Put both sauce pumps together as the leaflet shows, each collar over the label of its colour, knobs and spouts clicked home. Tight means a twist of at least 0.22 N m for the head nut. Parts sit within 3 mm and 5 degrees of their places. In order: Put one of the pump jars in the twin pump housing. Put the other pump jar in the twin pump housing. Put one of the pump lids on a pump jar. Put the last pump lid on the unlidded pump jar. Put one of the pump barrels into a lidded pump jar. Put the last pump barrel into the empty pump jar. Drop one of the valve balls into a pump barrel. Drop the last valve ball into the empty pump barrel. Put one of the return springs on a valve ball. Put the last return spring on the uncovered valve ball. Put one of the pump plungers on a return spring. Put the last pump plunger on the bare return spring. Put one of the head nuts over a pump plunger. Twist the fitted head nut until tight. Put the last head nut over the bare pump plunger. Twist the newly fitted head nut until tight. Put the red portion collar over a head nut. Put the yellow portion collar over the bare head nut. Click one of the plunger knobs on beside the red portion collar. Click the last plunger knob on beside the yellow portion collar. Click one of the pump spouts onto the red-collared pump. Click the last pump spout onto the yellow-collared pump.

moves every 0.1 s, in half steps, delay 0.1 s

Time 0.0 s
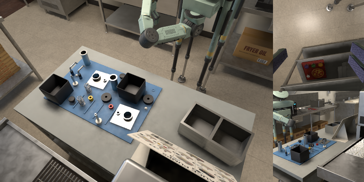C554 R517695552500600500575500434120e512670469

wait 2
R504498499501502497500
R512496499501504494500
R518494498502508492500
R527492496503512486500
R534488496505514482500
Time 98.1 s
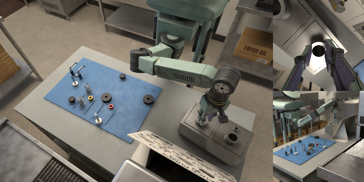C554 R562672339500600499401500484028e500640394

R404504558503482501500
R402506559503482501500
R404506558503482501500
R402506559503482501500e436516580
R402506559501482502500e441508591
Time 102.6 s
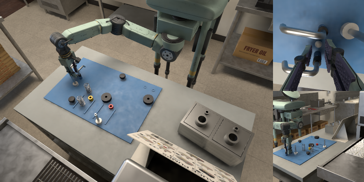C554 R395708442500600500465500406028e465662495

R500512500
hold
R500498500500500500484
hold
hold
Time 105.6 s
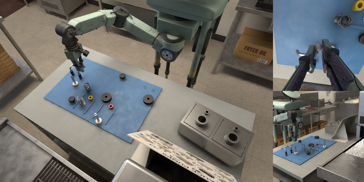C554 R416684429499600501465500406015e470650496

R596486442
R596488442e500492493
R599488440e492502484
R598488441e491500480
R598490441e487500470
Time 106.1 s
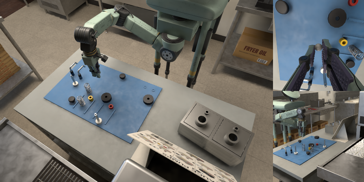C554 R442680414499600500465500406015e471647495

R596490442e488494467
R596490442e485494460
R598490441e487488453
R598490441e486492444
R598490441e486492437
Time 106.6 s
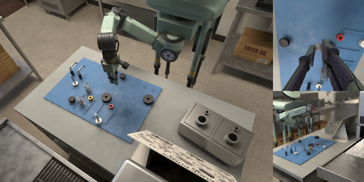C554 R468678398499600501465500406015e468645485

R596490442e487490431
R599492440
R599492440
R597492444e504482420
R597492444e501494412
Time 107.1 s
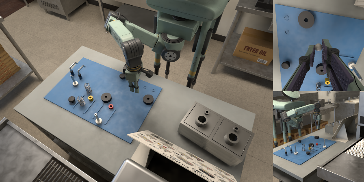C554 R494675383499600501465501406015e467640467

R598494441e502502400
R596494442e510500397
R594494443e516504395
R598494441e526502393
R596496442e537496400
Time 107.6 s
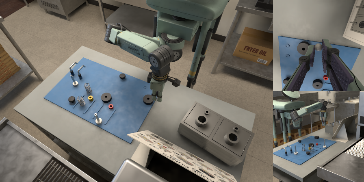C554 R520673367499600501465501406015e469639440

R596494442e541504397
R596496442e548502403
R598498441e558496410
R596498445e560510411
R588500448e559514419
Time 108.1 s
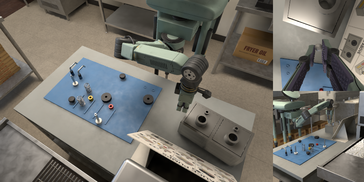C554 R546672352499600501465501406015e482638413

R572506456
R557506466
R538508477
R523510484
hold
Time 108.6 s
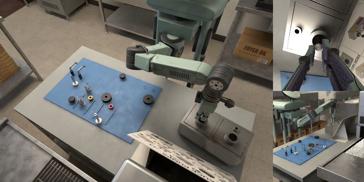C554 R562674343499600501465500406015e495639397

hold
R500500500
hold
R500502500
R498510501
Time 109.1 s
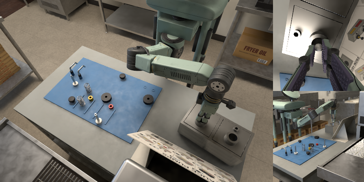C554 R563674342500600500465500406015e496640396

R498518501
R497514499
hold
hold
hold
R500500500500500500510
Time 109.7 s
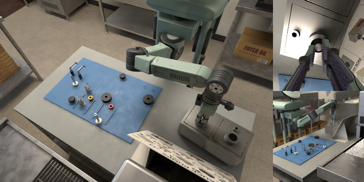C554 R563677342500600500465500406015e495641396

hold
hold
hold
hold
hold
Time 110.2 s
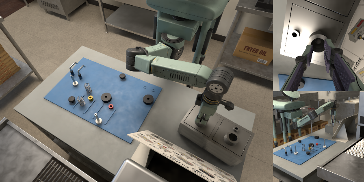C554 R563677342500600500465500406025e495641396

hold
R498488501
R492474503
R468474510
R440484519
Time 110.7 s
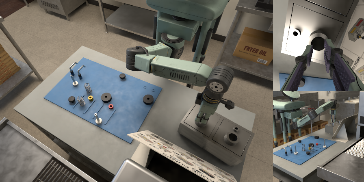C554 R562674342500600500465500406025e495640397

R416492526
R402498530500500500521
R396504532
R396506532
R393508531
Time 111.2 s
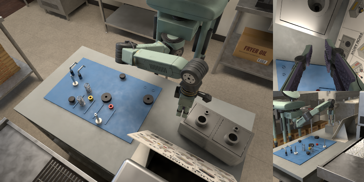C554 R540672349500600499465500406030e481642410

R396508532
R394510533
R397510533e466502578
R393510531e471498582
R398510531
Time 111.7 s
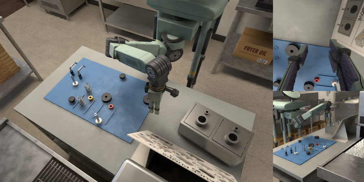C554 R512675358500600500465500406046e467648429

R393512531e478508571
R394512533e486496572
R399512532e488504564
R396514532e488512554
R396514532500502500500e496498555
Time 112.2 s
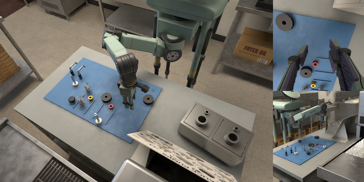C554 R484678367500600500465500406046e462649448

R396512532e499496552
R399512532e496508537
R396516532e494516531
R396518532e494518526
R396516532e500502524
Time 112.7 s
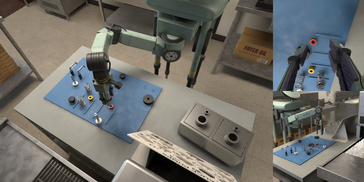C554 R456682375501600500465500406046e461652460

R396516532e503492519
R398516531e502498511
R401520528
R409522526499502503500
R425520522
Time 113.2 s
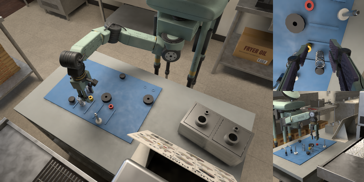C554 R428686384501600500465500406046e460653463

R444518516
R461518510
R479514505
R491508501
hold
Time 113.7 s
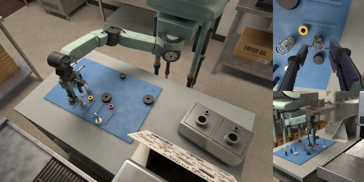C554 R415691388501600500464500407046e459656462

hold
hold
R500514500
R502526499
R502532499
R503528501
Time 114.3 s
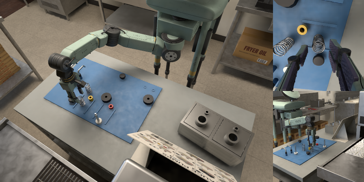C554 R414694388500600500464500407046e459658463

R501518502
hold
hold
R499500498500500500478
hold
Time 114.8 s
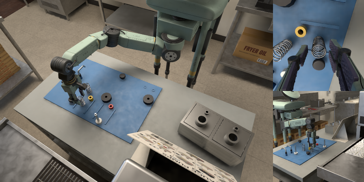C554 R414698388500600500464500407046e458659464

R500500500
hold
hold
hold
hold
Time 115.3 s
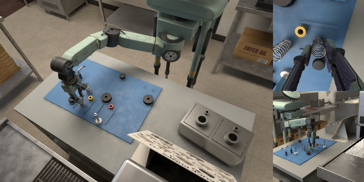C554 R414698388500600500464500407030e458660464

R500500500500500500492
hold
hold
hold
hold
R500482500
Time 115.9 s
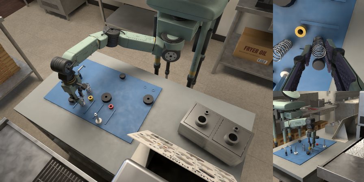C554 R414698388500600500464500407029e458660464

R500466500
R500460500
R500468500
R500480500
hold
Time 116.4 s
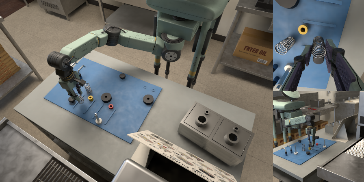C554 R414691388500600500464500407029e459656462

hold
hold
R523488487
R547474473
R570468460
R587470453
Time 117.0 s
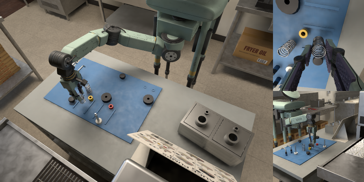C554 R419688385500600500464500407029e460654461

R595476451
R597478451
R597478451
R600478452
R597480454
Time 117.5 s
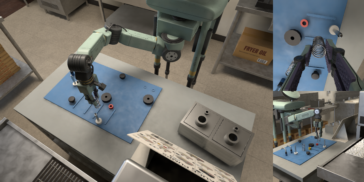C554 R444681373499600500464500407029e462649456

R597480454
R600480454
R602482455
R599482457
R600482459
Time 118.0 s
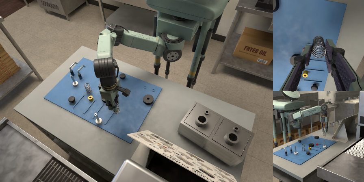C554 R470676360499600500464500407029e465643446

R602482458
R600482459
R600484462e526488439
R600484462e525500433
R600484462
